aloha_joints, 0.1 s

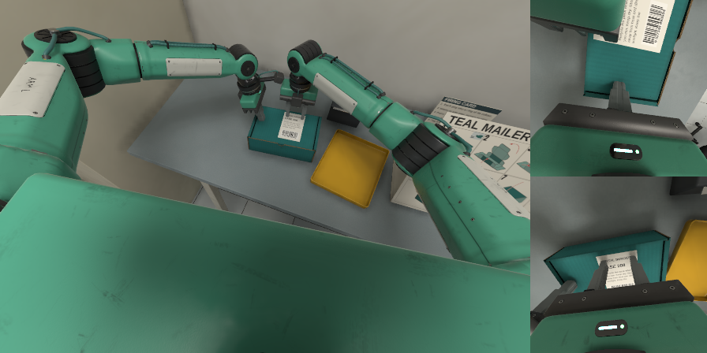R joints 63 4 -70 62 58 -93 55, 670 26 95, -1 0 -100, -4 -100 1, 42. L joints 79 34 -101 85 92 -61 -43, 638 140 90, 0 -25 -97, -100 4 -1, 0. Torso joints 717. Base. Camera 117 15 687, 44 10 -89, 21 -98 0
[1.381, 0.597, -1.760, 1.481, 1.602, -1.069, -0.754, 0.00, 1.101, 0.068, -1.214, 1.087, 1.009, -1.615, 0.957, 0.38, 0.717, 0.000, 0.000, 0.000]

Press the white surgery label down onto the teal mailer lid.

[1.372, 0.592, -1.762, 1.469, 1.603, -1.066, -0.761, 0.00, 1.089, 0.065, -1.219, 1.074, 0.996, -1.593, 0.951, 0.38, 0.716, 0.000, 0.000, 0.000]
